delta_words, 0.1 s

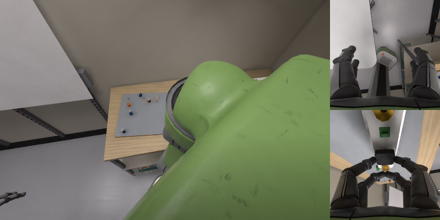R 212 640 481, -45 88 13, -28 -1 -96, 36, tips 18 -26 146, 18 26 146, -18 6 140, -18 -6 140. L -581 582 -70, 0 100 0, 5 0 100, 126, tips 18 74 147, 18 -74 147, -18 -74 147, -18 74 147. Base. Head -56 55. Camera 784, 0 82 57, 100 0 0

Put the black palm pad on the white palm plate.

R down 2 close 15t500518494i500473491m500496498r500505498 L right 0 B500500500
